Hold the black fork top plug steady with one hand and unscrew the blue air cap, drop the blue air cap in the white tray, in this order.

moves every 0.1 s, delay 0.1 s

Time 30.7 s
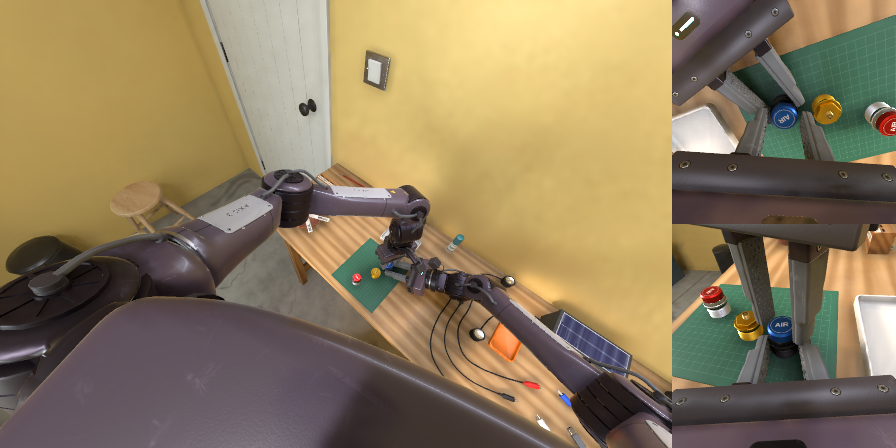C556 R542684330418538543547500588030e601606239 L542678330500600500408500461035e474584319

hold
hold
hold
hold
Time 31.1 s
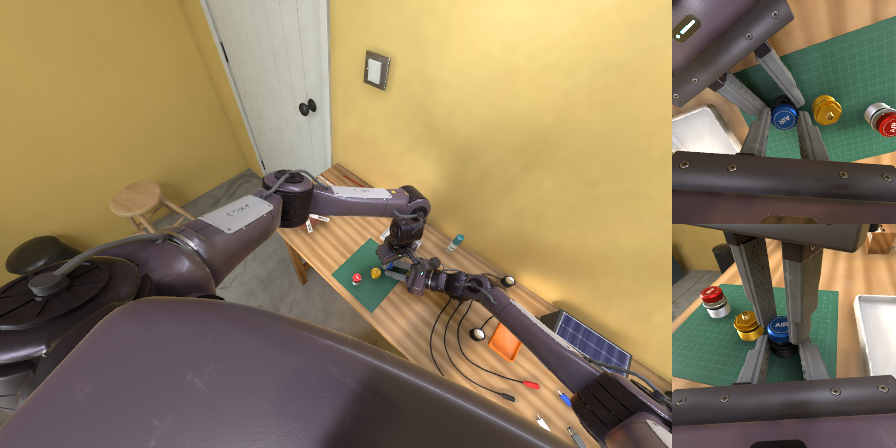C556 R542684330418538543547500588030e601606239 L542678330499600501408500461027e474584319

hold
L499500499499498499500
L499500499499486499500e503495501
L499500499500472500500e506492501
L499500499500459500500e505493501
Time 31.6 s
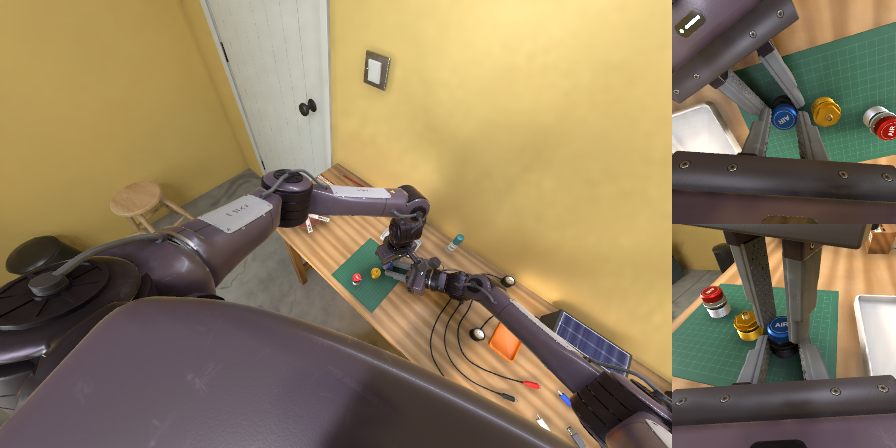C556 R542684330418538543547500588030e601606239 L542679330500600500415500448027e474583320

L499500499500449500500
L499500499500445500500
L499500499500445500500
L499500499500445500500
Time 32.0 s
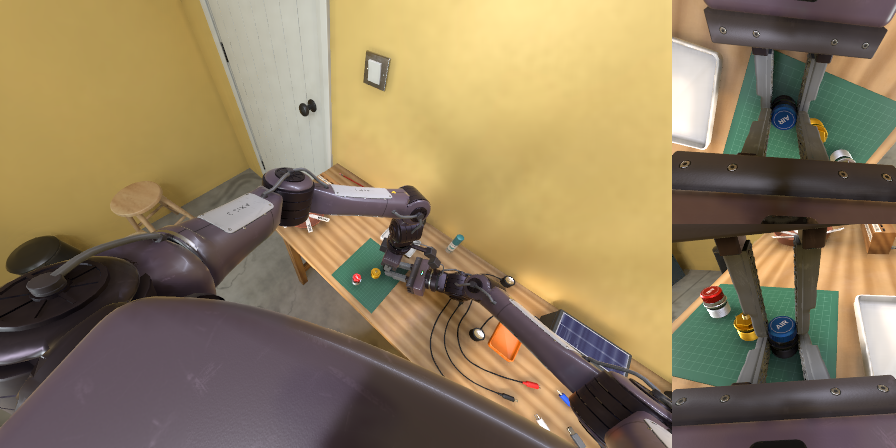C556 R542684330418538543547500589030e600606239 L542679330500600500473500404027e473585319

L499500500500445500500
L499500500500445500500
L499500500500445500500
L499500500500445500500
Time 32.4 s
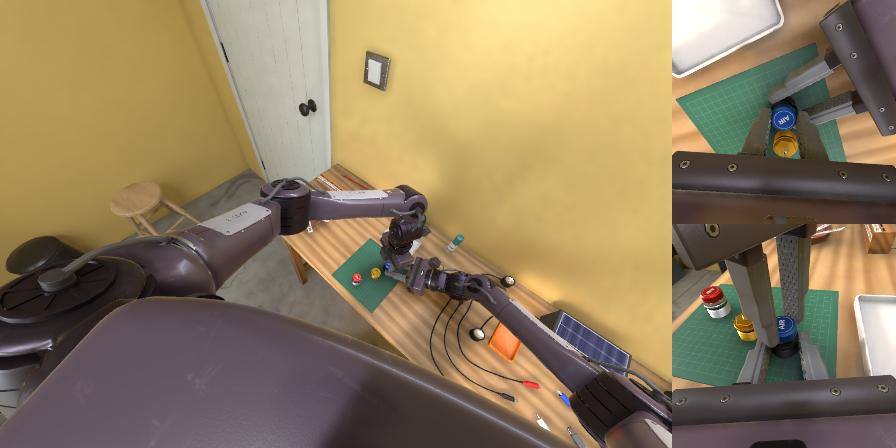C556 R542684330418538543547500588030e600606239 L542679330500600500553500415027e472590317

L499500500500444500500
L499500500501444500500
L499500500501445500500
L499500500500445500500
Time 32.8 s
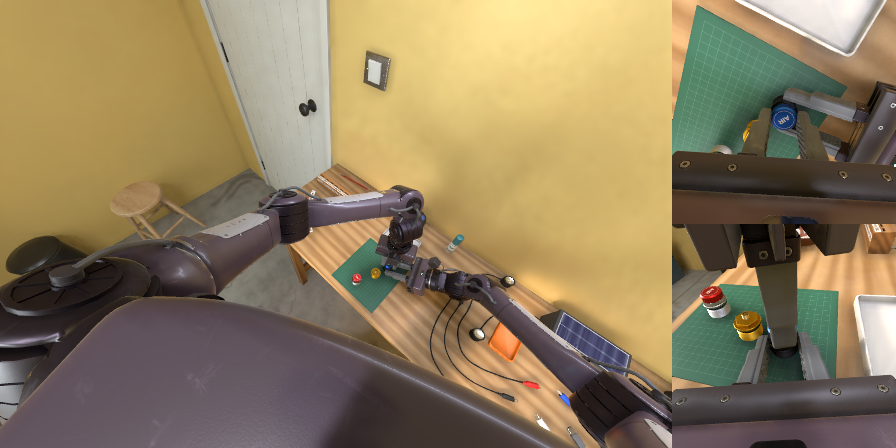C556 R542684330418538543547500588030e600606239 L542679330500600500599500483027e472595314

L499500500500445500500
L499500500500445500500
L499499500500444500500
L499499500500444500500
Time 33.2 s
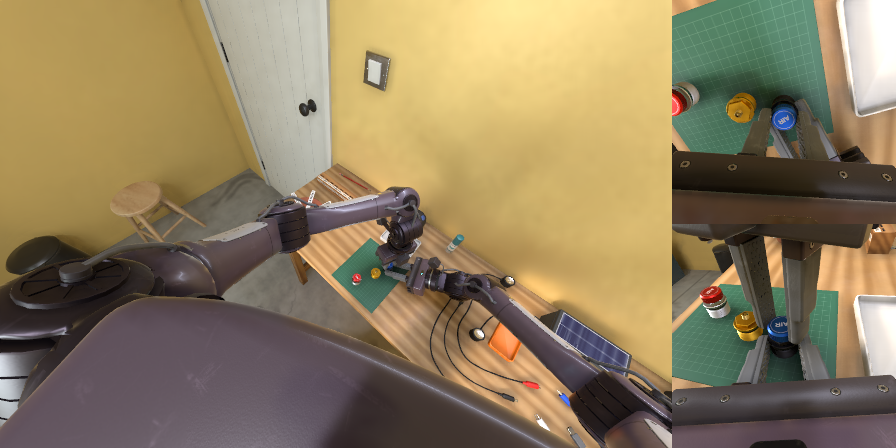C556 R542684330418538543547500588030e600606239 L542679330500600500579500561027e471599311

L499499500500445500500
L499499499500445500500
L498499499500445500500
L499499499500445500500
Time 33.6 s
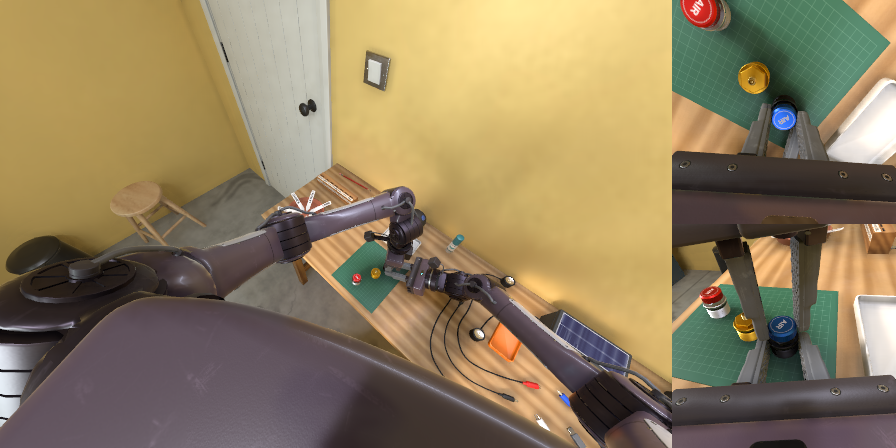C556 R542684330418538543547500588030e600606239 L542679330500600500507500600027e471603307

L499499499500446500500
L499499499500446500500e504512485
L499499499500445500500
L499499499500445500500
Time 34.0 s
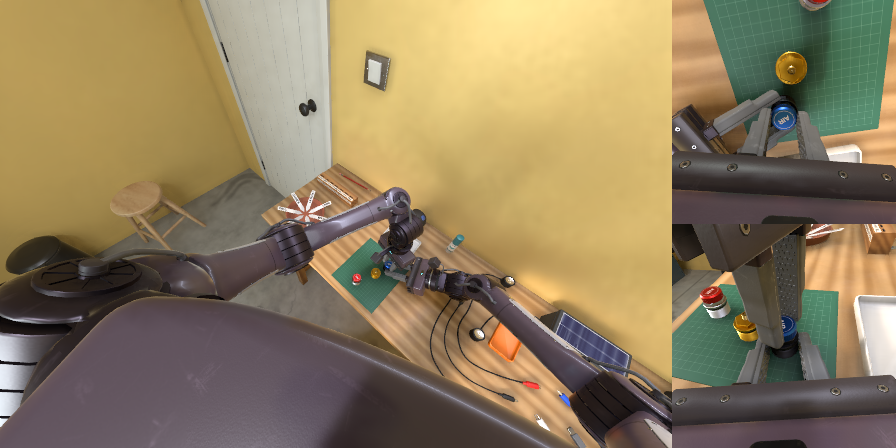C556 R542684330418538543546500589030e601606239 L542678330500600500431499572027e473608301

L499499499500445499500
L500499499500445499500e504517473
L500499499500447499500e504521462
L498499499500454500500
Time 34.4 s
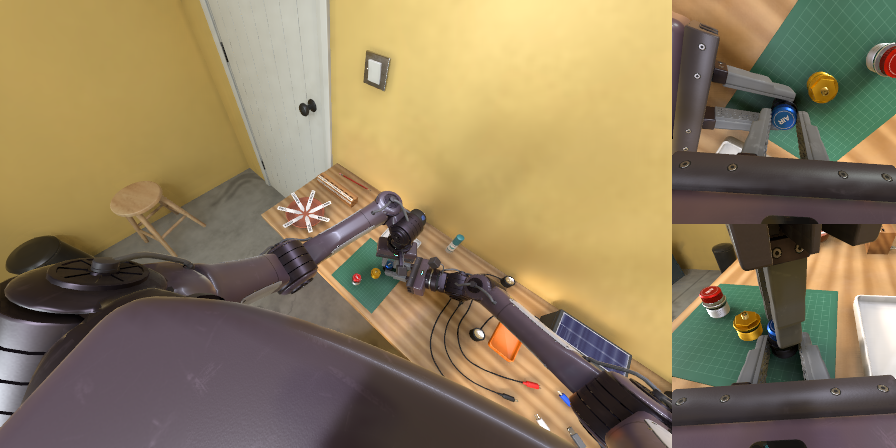C556 R542684330418538543547500588030e601606239 L542678330499600500400499498027e475615289

L498499499500465500500e499506489
L498499500500481499500
L499499500500494499500
L499499500500499500500
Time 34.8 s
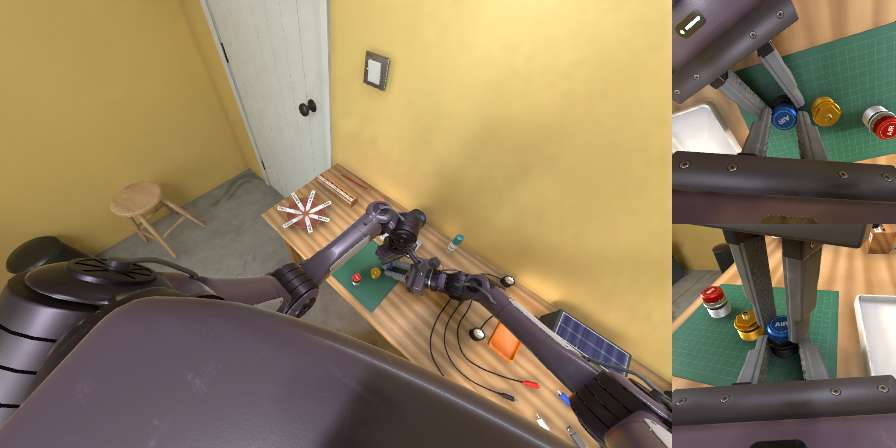C556 R542684330418538543547500589030e600606239 L542679330500600500410500456027e474617285

hold
L499499500500500500515
L499499500500500500508
hold
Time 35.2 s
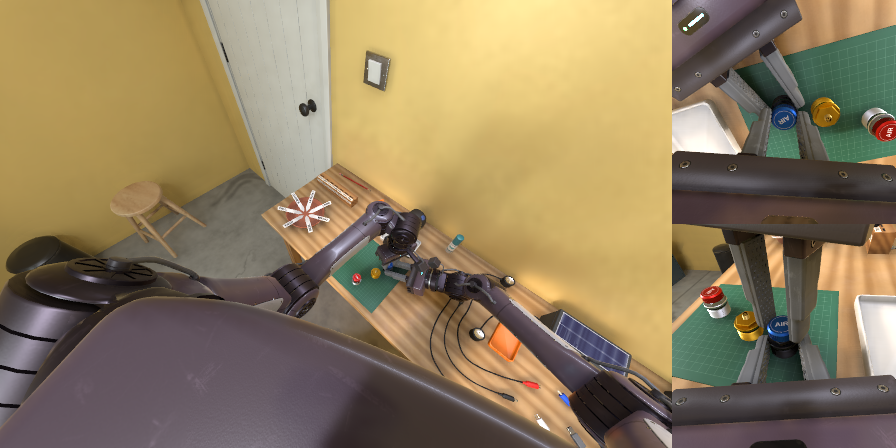C556 R542684330418538543547500588030e600607239 L542678330499600500410499455031e475617285

hold
L499500499
hold
L498499499500503499500
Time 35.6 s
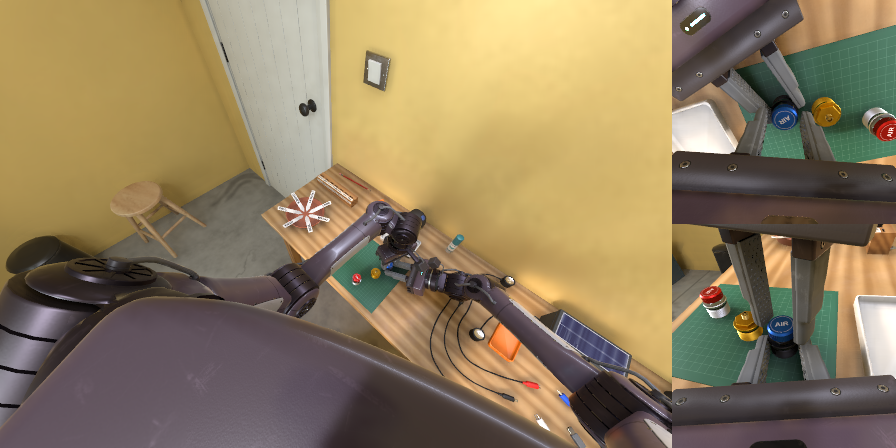C556 R542684330418538543547500588030e600607239 L542679330499600500410499456035e475617285

L498499499500514499500
L499499499500528500500e501498505
L499499499500541500500e501498504
L499500499500550500500e500498504
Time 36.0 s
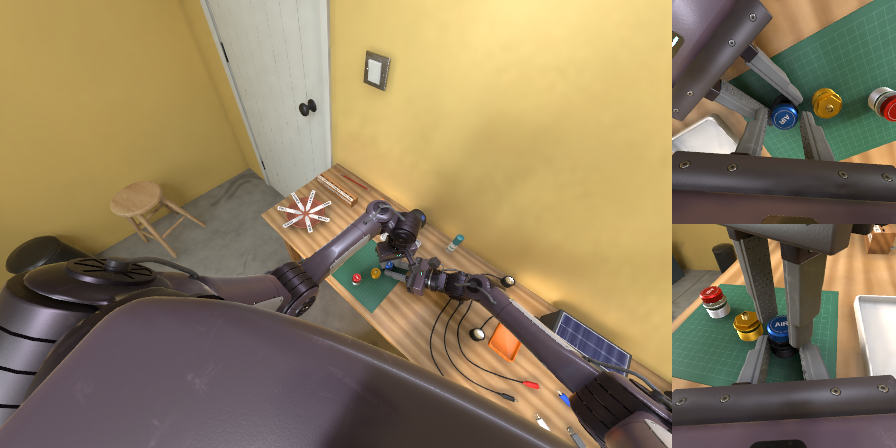C556 R542684330418538543547500588030e600607239 L542679330500600500400500493035e475617286

L498499500500554500500e500498504
L498499498500555500500e500499502
L499500498500555500500e500500502
L499500499500555500500e500499503
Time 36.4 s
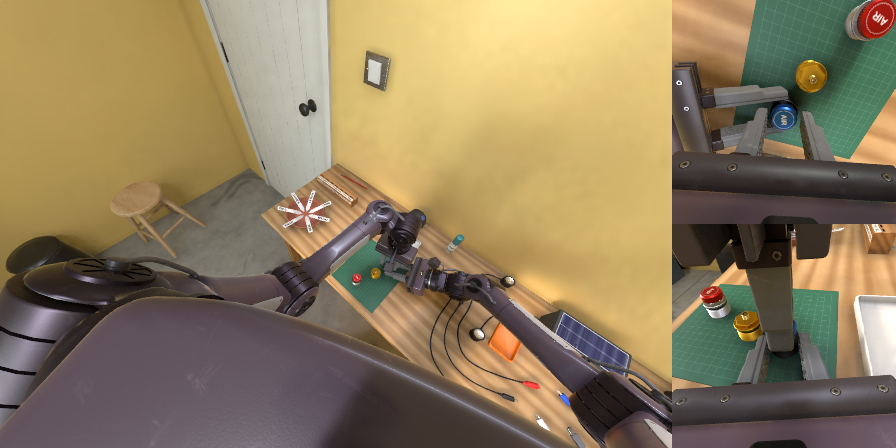C556 R542684330418538543547500588030e600607239 L542679330500600500427500569035e475617286

L499499500500555500500e500498504
L498499499500555500500e500498504
L498499499500555500500e500499503
L499499499500555500500e500500501
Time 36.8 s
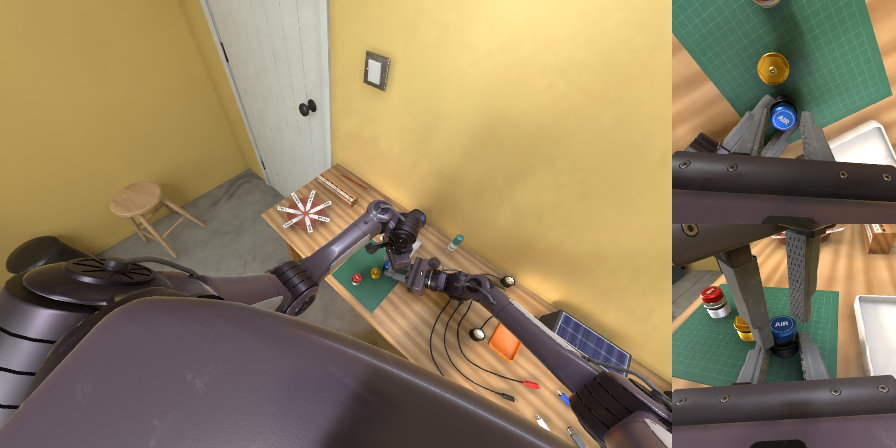C556 R542684330418538543547500588030e600607239 L542679330500600500502500600035e475616287

L499499499500555499500e500499502
L499499499500555499500e500498504
L498499500500555500500e501498504
L499499500500554500500e501499502
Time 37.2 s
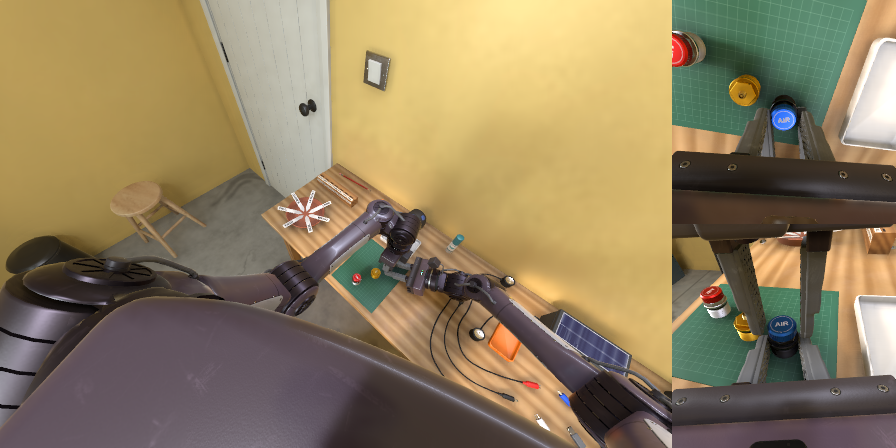C556 R542684330418538543547500589030e600606239 L542679330500600500576500565035e475616287

L499499499500555500500e500499501
L499499498500555499500e500500501
L499500498500555499500e500499504
L498500500500555500500e500498505
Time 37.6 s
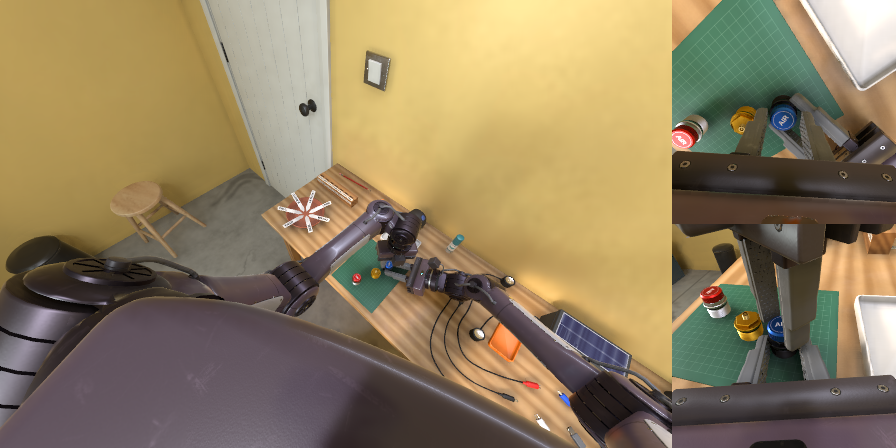C556 R542684330418538543547500588030e601606239 L542678330500600500599500488035e475616287

L499500499500555500500e500498502
L499500498500555500500e500499501
L499499500500555500500e500500502
L498499500500555499500e500498504
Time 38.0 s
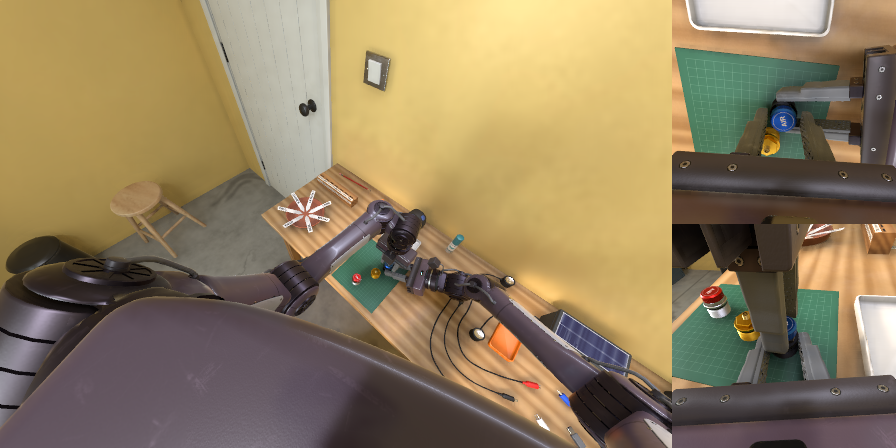C556 R541684329418538543546500589030e600607239 L542679330500600500558500419035e475616287

L497499498500556500500e500496508
L498499498500555500500
L499500499500555500500e500488522
L498500500500553500500
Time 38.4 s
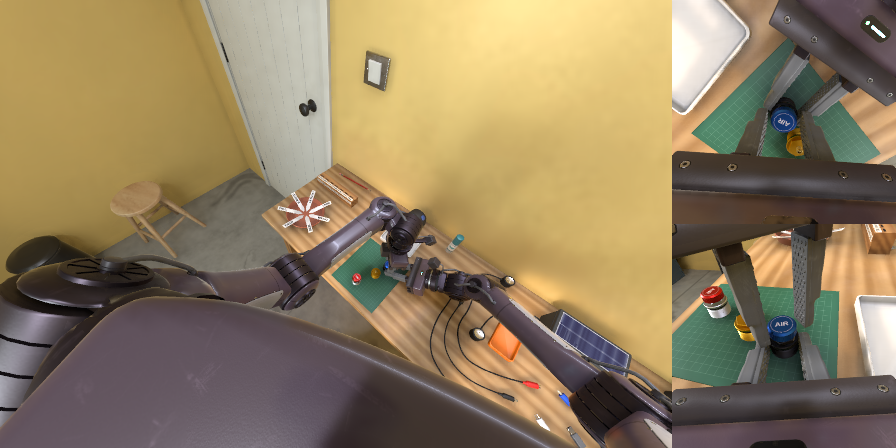C556 R542684330418538543547500589030e600607239 L542679330500600500478500403035e474613292

L498499500499541500500
L499498500499528500500e499488517
L500498499500523499500e497483524
L500498499500522499500e496474533
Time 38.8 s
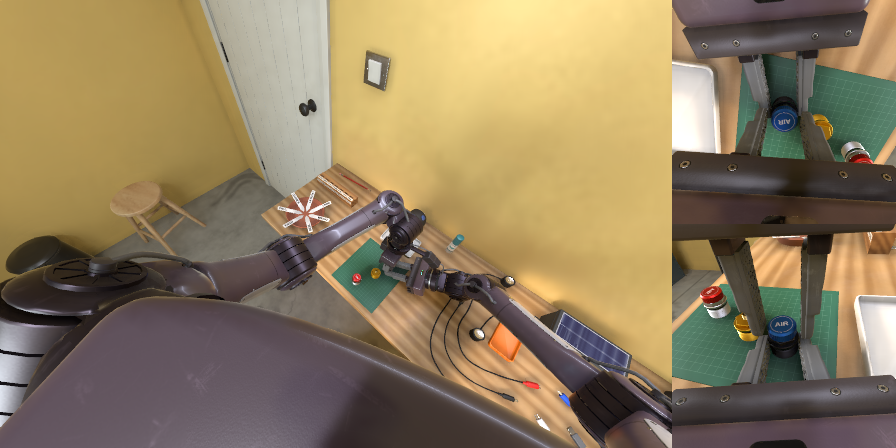C556 R542684330418538543547500589030e600606239 L543679330500600500433500426035e473608301

L499499500500521500500e498466536
L499499500500521500500e502460535
L499499499499521500500e506455531
L498499497499520500500e509457524
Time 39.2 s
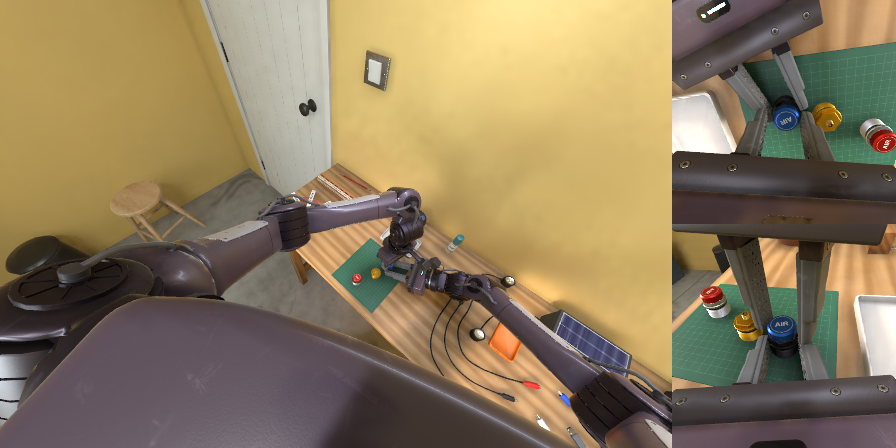C556 R542684329418538543547500588030e601606239 L543679330500600501413500451035e473591316

L498499496499512500500e507473512
hold
L500499496
L499500498500500499465
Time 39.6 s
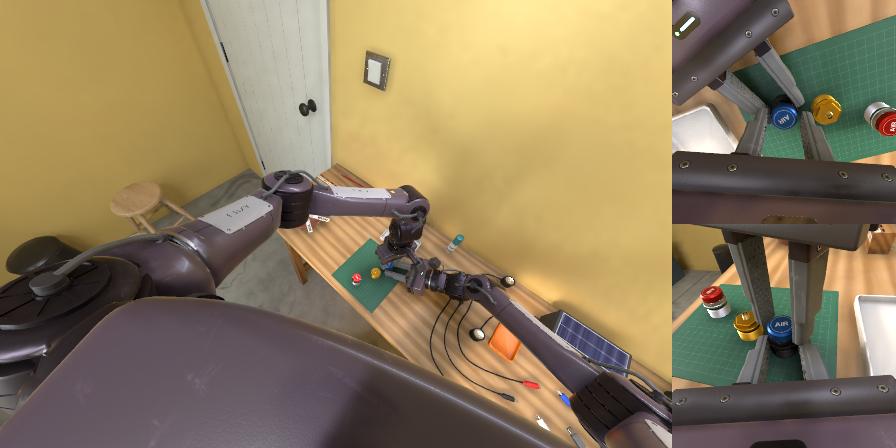C556 R542684330418538543547500588030e601607239 L542679330499600500408500461035e474585319

L499500499
hold
hold
L499500499500498500500
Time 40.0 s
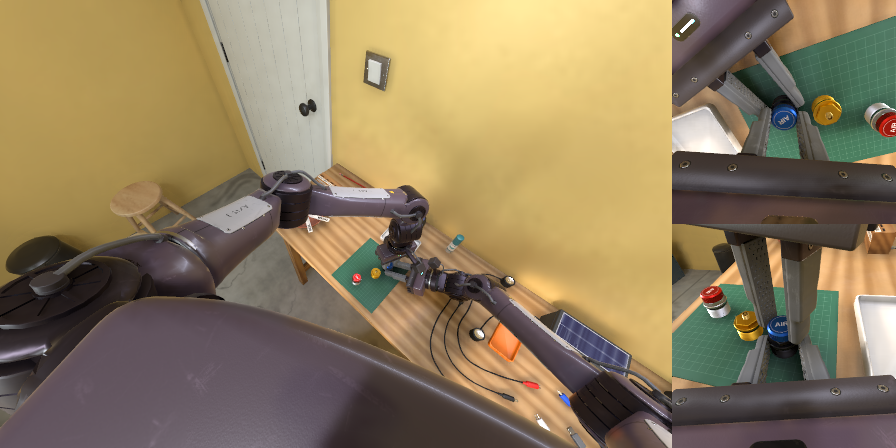C556 R542684330418538543547500588030e601606239 L542679330500600500408500461027e473585319

L499500499500486500500e506494501
L499500499500472500500e507490502
L499500499500459500500e506493501
L499500499500450500500
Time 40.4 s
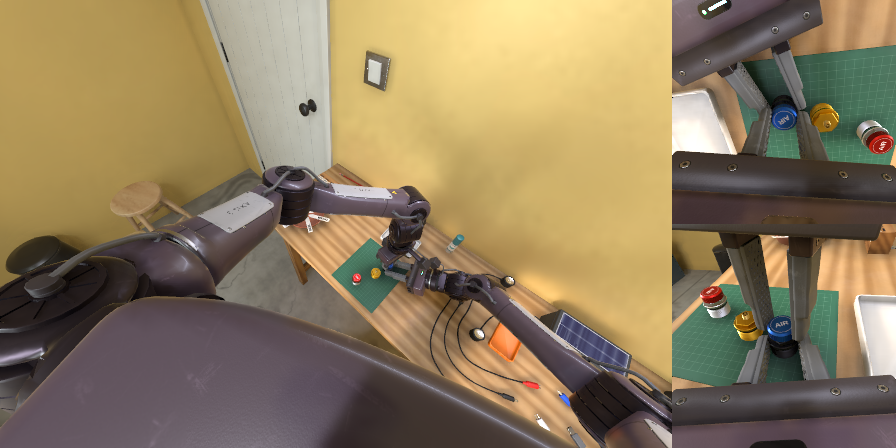C556 R542684330418538543547500588030e600606239 L542679330500600500429500429027e474582320

L499500499500446500500
L499500499500445500500
L499500499500445500500
L500500499500444499500
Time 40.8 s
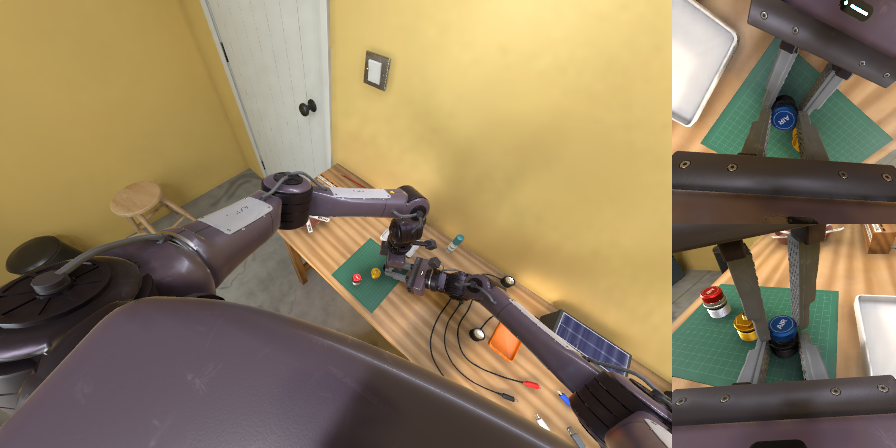C556 R542684330418538543547500588030e601606239 L542679330499600500504500400027e473587318

L500500499500444499500
L500500500500445500500
L500499500500445500500
L499499500500445499500
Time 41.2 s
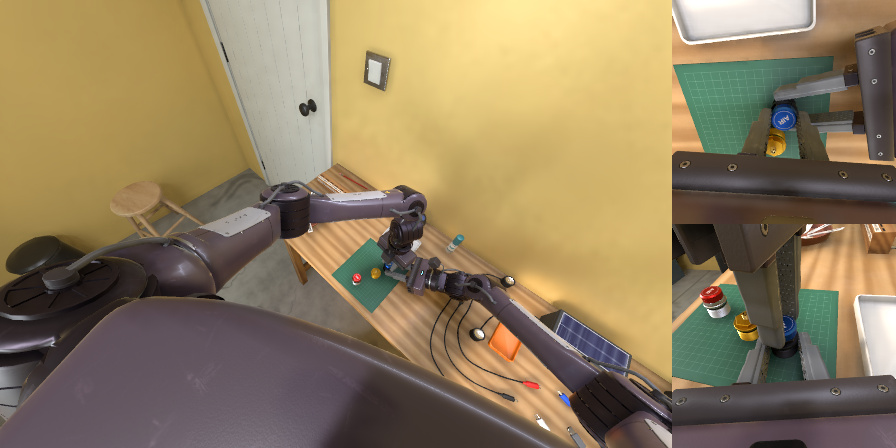C556 R542684330418538543547500588030e601606239 L542679330499600500577501436027e472591316

L499500500500445499500
L499499500500444500500
L499499500500445500500
L499499500500445500500
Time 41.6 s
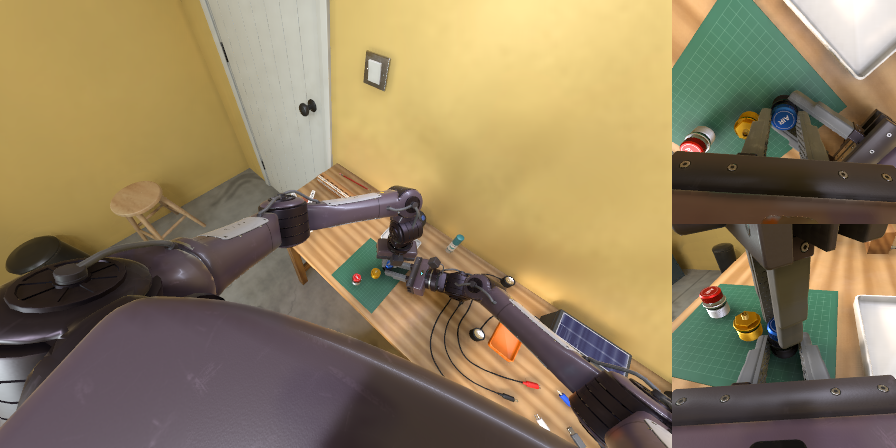C556 R542684330418538543547500588030e600606239 L542679330500600500599500514027e471596313

L499499499500445500500
L499499499501445500500
L499499499500445500500
L499499500500446500500
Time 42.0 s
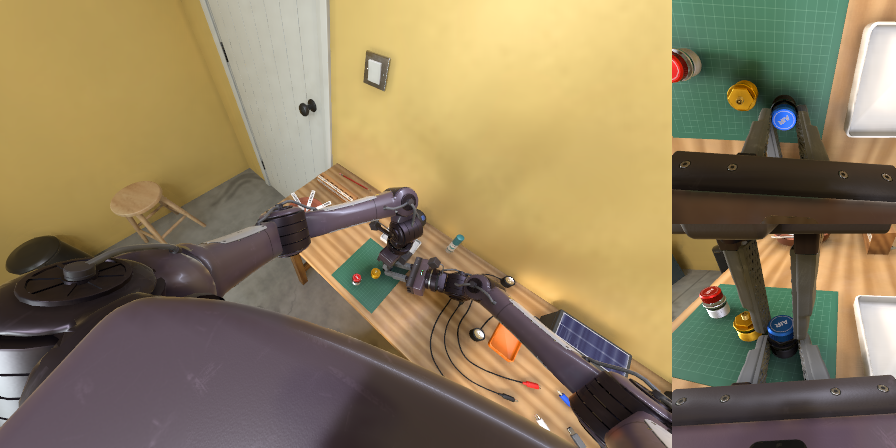C556 R542684330418538543547500588030e600606239 L542679329500600500555500583027e471600310

L499499500500446500500
L499499500500445500500
L499499499500445500500
L499499499501445500500
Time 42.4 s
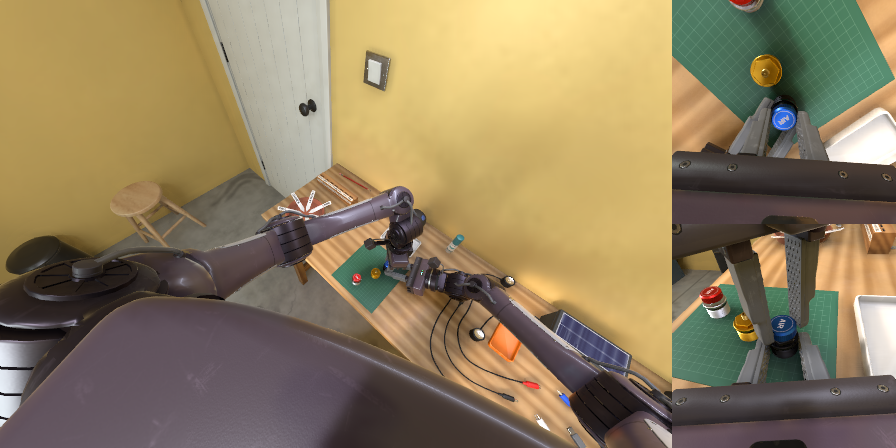C556 R542684330418538543547500588030e600606239 L542679330500600500476500597027e472604306

L499499499500445500500e503512485
L499499499500445500500
L498499499500445500500
L499499499500446499500
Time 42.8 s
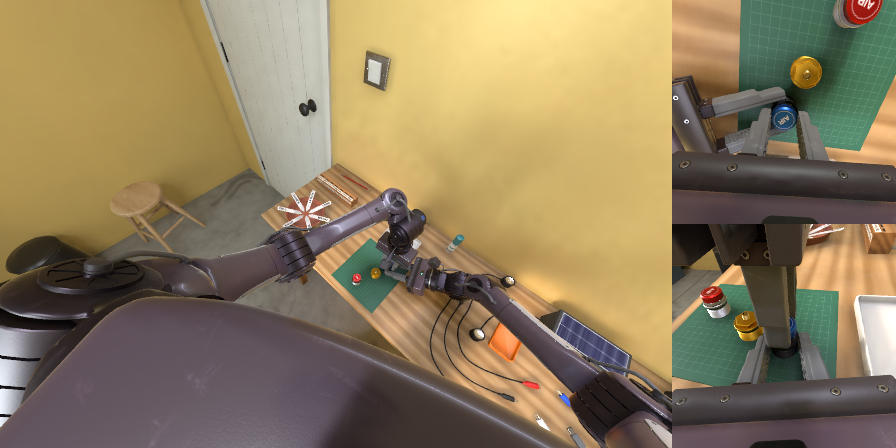C556 R542684330418538543546500589030e600606239 L542679330499600500412500547027e473609299

L500499499500446499500e505517473
L500499499500447500500e505522462
L498499498500454500500
L498499499500465500500e498506489
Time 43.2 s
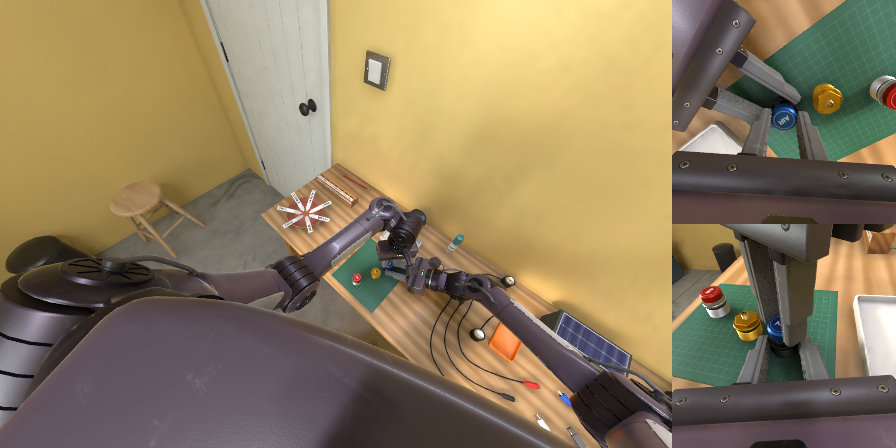C556 R542684330418538543546500589030e601606239 L542678330499600500404499472027e475616286

L499499500500480499500
hold
hold
hold
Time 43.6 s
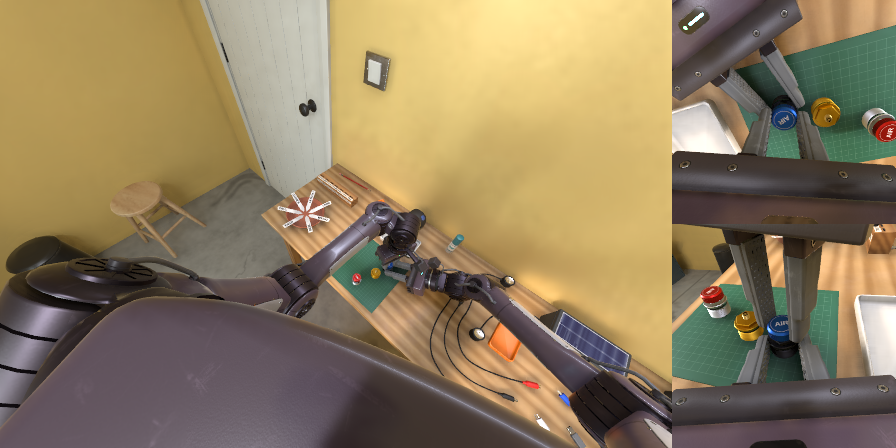C556 R542684330418538543547500588030e600606239 L542679330500600500410500456027e474617285

L499499499500500500515
L499499499500500500508
hold
hold
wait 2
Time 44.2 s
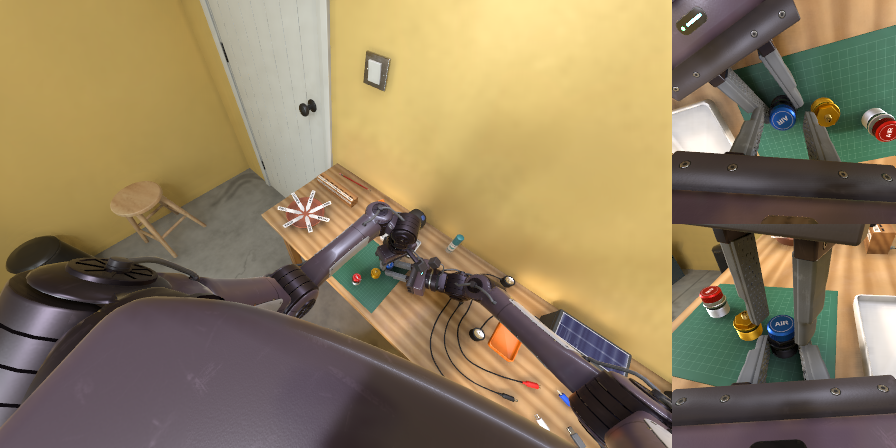C556 R542684330418538543547500588030e600607239 L542679330500600500410500455035e475617285

L499500500500508500500
L498499500500521500500
L498499499500535500500e500498504
L498499499500547500500e500499502
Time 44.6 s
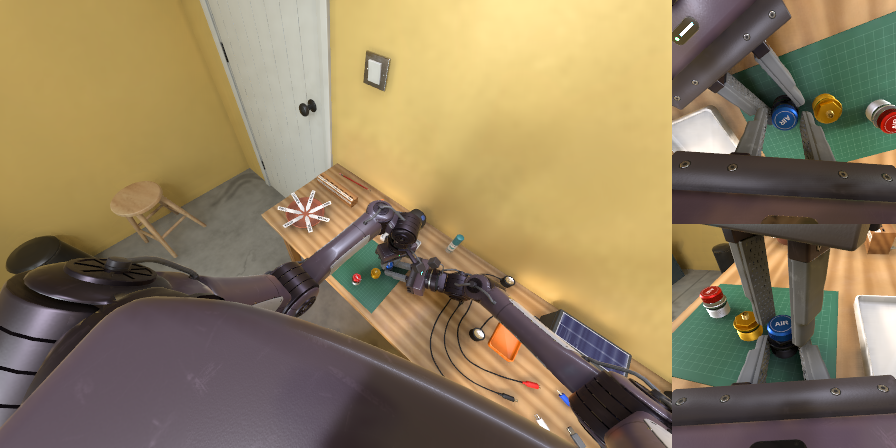C556 R542684330418538543547500588030e600606239 L542679330500600500403500476035e475617286

L499499499500553499500e500499504
L499499499500554499500e500499504
L498500499500554500500e501499502
L499499499500555500500e501499501
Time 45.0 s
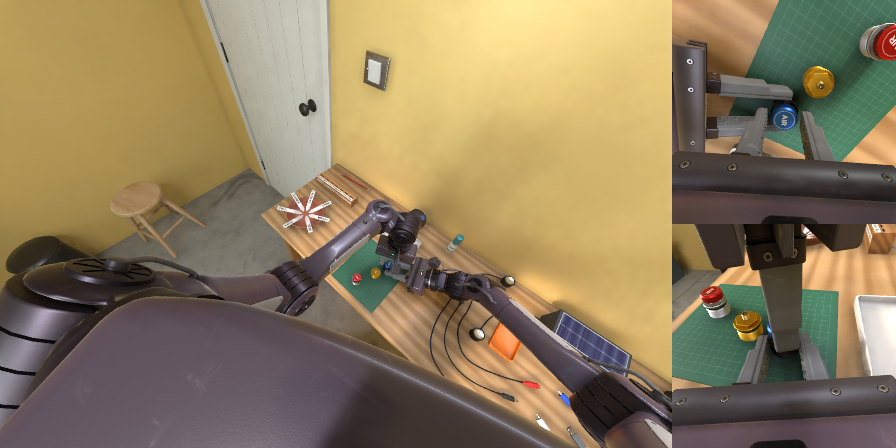C556 R542684330418538543547500588030e600607239 L542678330500600500415500552035e475617286

L499499499500555500500e501498503
L499499499500555500500e500498504
L498499500501555500500e500499503
L498499499500555500500e500499502
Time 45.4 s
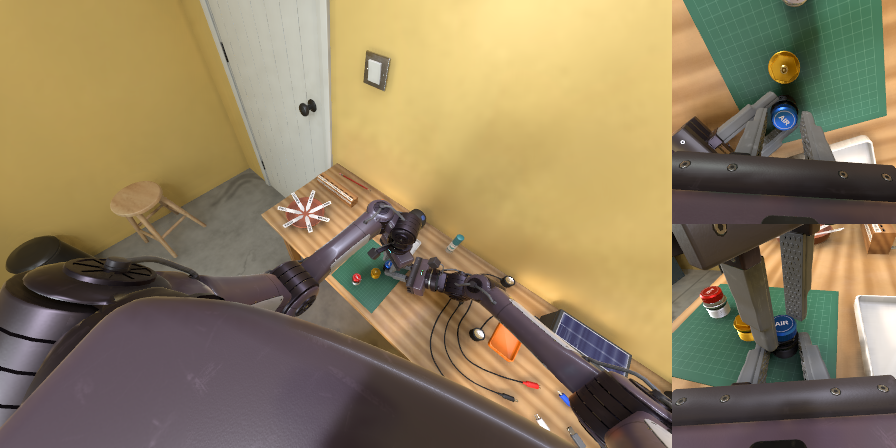C556 R542684330418538543547500588030e600607239 L542679330500600500482500598035e475616287

L498499499500555500500e500499501
L499499499500555499500e500499501
L499499499500555499500e500499503
L499499500500555500500e501498504
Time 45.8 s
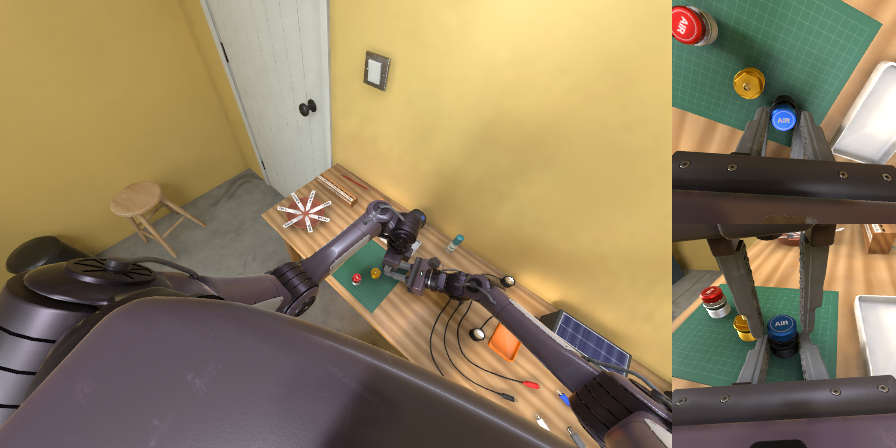C556 R542684330418538543547500588030e600607239 L542679330500600500561500580035e475617286

L499499500501555500500e501498504
L499499499500555500500e500499502
L498499498500555500500e500500501
L498499499500555499500e500500501
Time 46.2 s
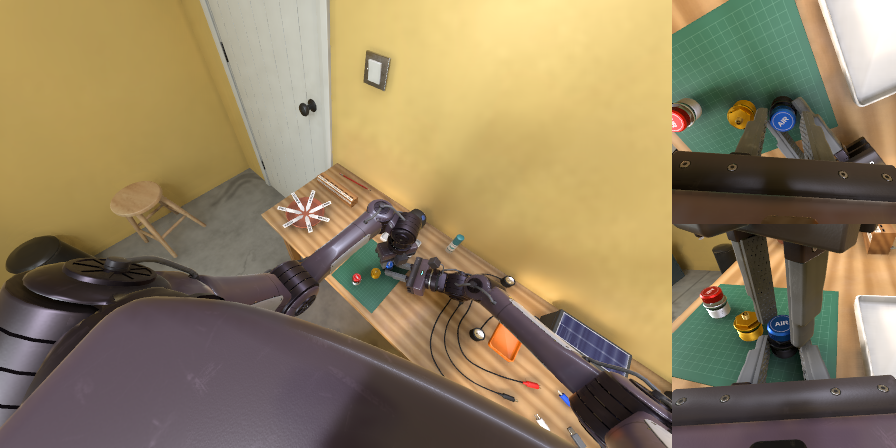C556 R542684330418538543547500588030e600607239 L542679330500600500600500508035e475617286

L498499500500555499500e500498504
L499499499500555500500e501497504
L499499499500555500500e501498503
L499499499500554500500e500499502
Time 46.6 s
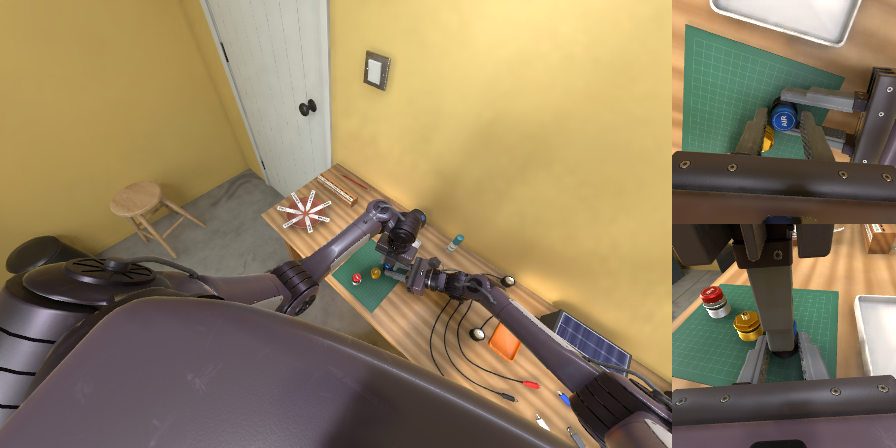C556 R542684330418538543547500588030e601607239 L542679330500600500573500432035e475616287

L499499500500554499500e500498505
L499499500500555499500
L498499500500555500500e500489520
L498499499500555500500
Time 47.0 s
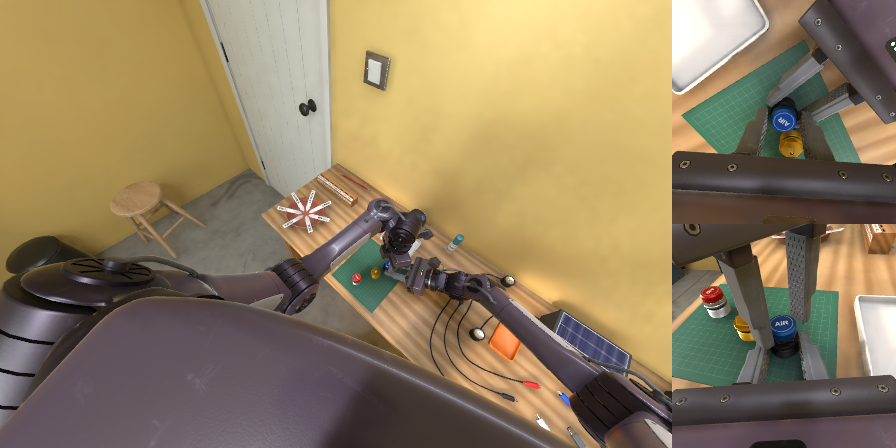C556 R542684330418538543547500588030e600606239 L542678330500600500499500400035e475614291

L499499499500547500500
L498499500500534500500
L499499499500525500500e498487520
L500498499500522499500e497479529
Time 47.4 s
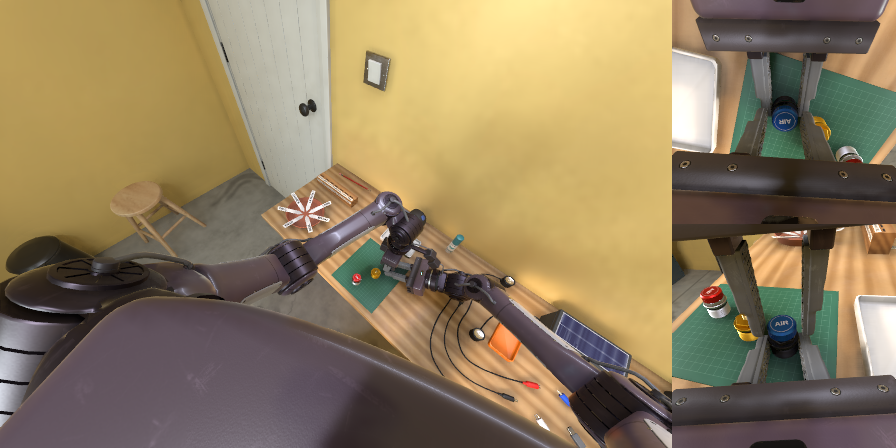C556 R542684330418538543547500589030e600607239 L542679330500600500440500420035e473609299

L499498500499522500500e497470535
L499498499499522500500e499462537
L499498499500521500500e502457534
L499499499500520500500e507454528
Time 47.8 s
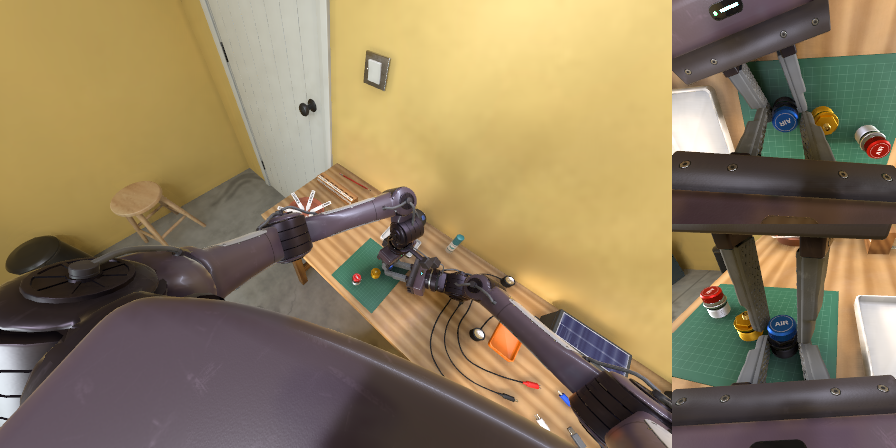C556 R542684330418538543547500589030e601606239 L543678330500600501416500445035e472594314

L498499499499516500500e508462519
L498499498499508500500
hold
hold
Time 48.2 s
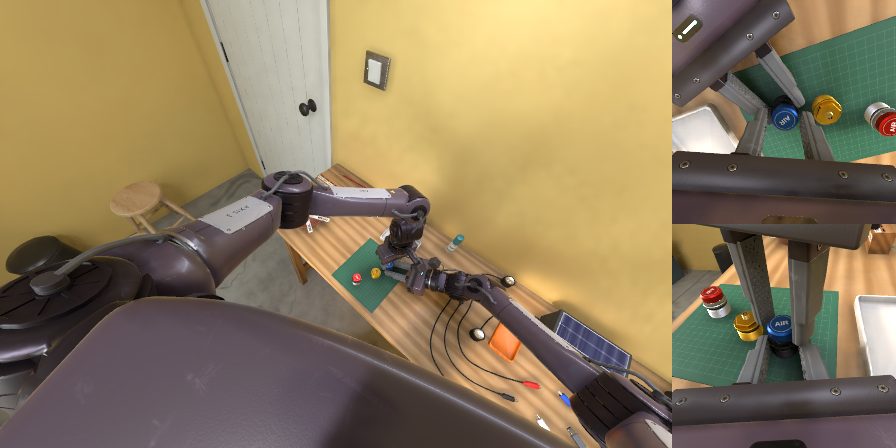C556 R542684330418538543547500588030e600606239 L542678330500600500408500462035e473585319

L498500499500500500465
hold
hold
hold
hold
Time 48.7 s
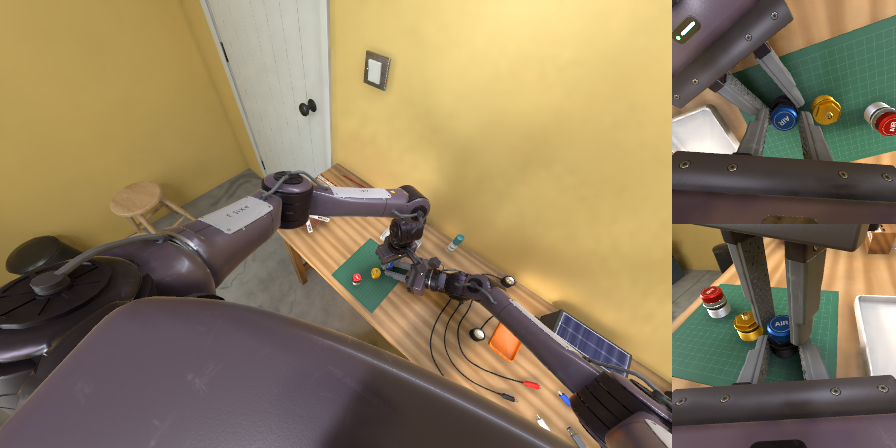C556 R542684330418538543547500588030e601606239 L542678330499600500408499462027e474585319

hold
L499499500500492499500e502497501
L499499500500479499500
L499499500500465500500
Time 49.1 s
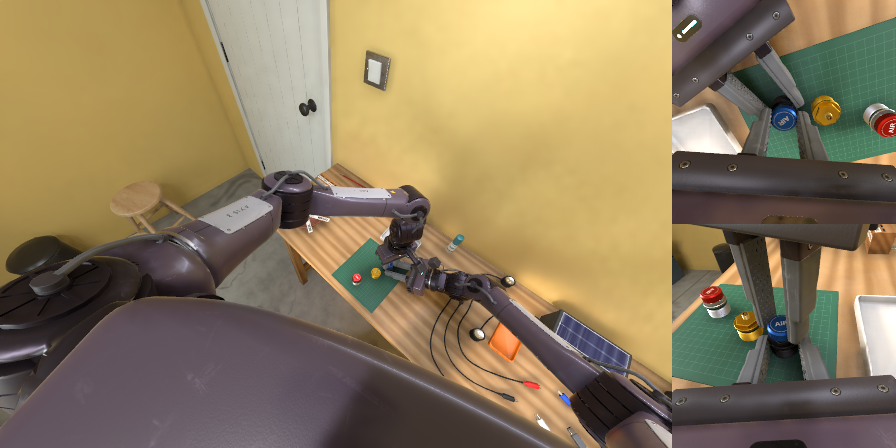C556 R542684330418538543547500588030e601606239 L542678330500600500412500453027e473585319

L499499499500453500500
L499499499500447500500
L499499499500446500500
L499499499500445500500
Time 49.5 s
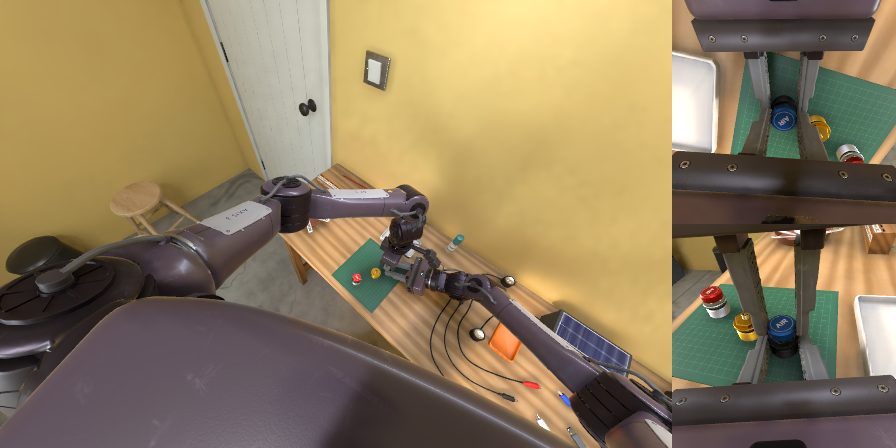C556 R542684330418538543547500588030e601606239 L542678330499600500464499407027e473589317

L499499499500445499500
L499499499500446500500
L499499499500446500500
L499499499501445500500
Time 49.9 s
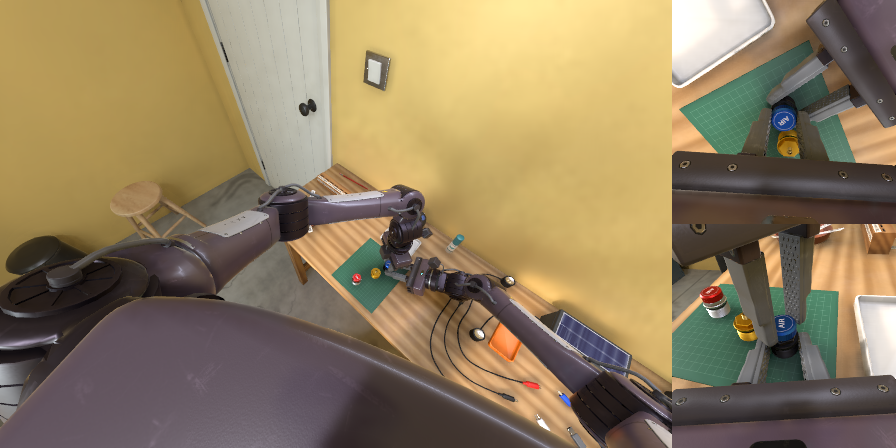C556 R542684329418538543547500588030e601606239 L542678330500600499544500410027e472593315

L499499499500445500500
L499499499500445500500
L499499499500445500500e501511490
L499499499500445500500
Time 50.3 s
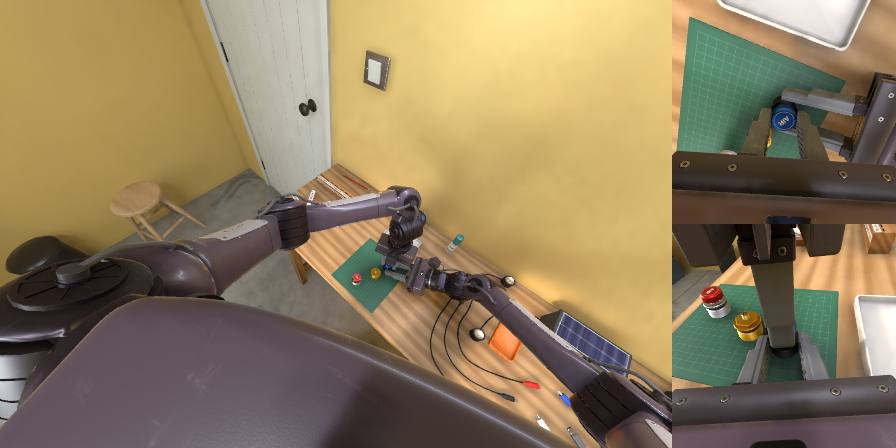C556 R542684330418538543547500588030e600606239 L542678330500600500596500473027e471598311

L499499499500445500500
L499499499500446500500
L499499499500445500500
L499499499500445500500
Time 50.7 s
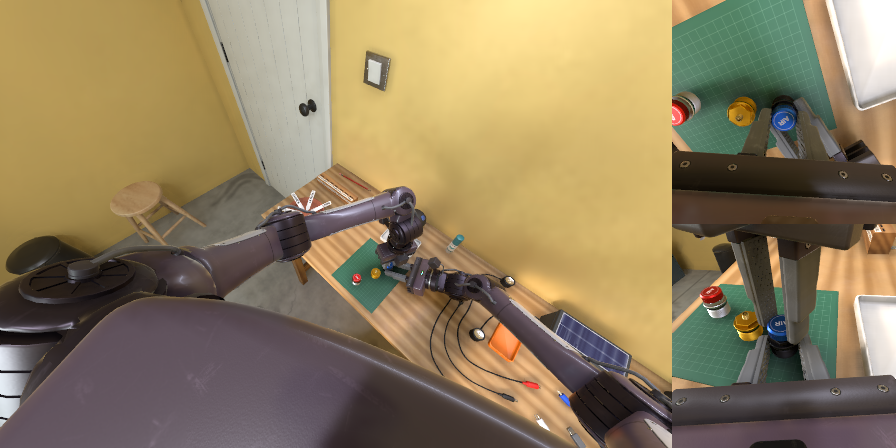C556 R542684330418538543547500589030e600606239 L542679330500600500585500553027e471602307

L499499499500445500500
L499499499500445500500
L499499499500445500500
L499499499500445500500
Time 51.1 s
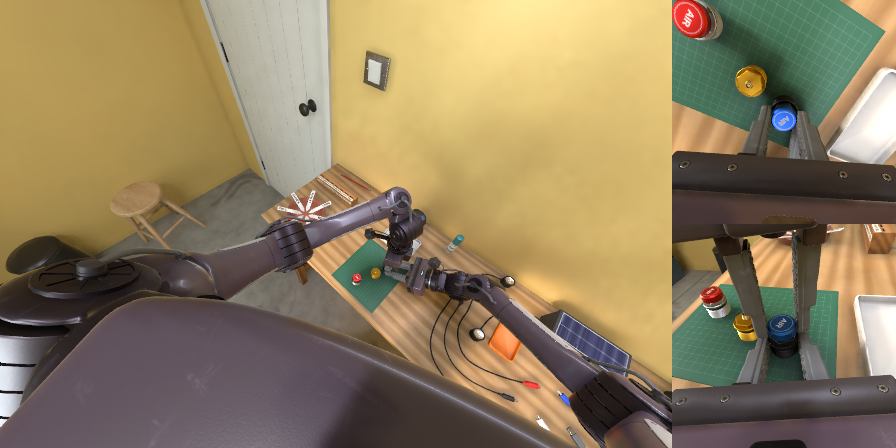C556 R542684330418538543547500588030e600606239 L542679330500600500517500599027e472606303

L499499499500446499500
L499499499500446499500
L500498499500445499500e506511482
L501498500500445499500e507518470
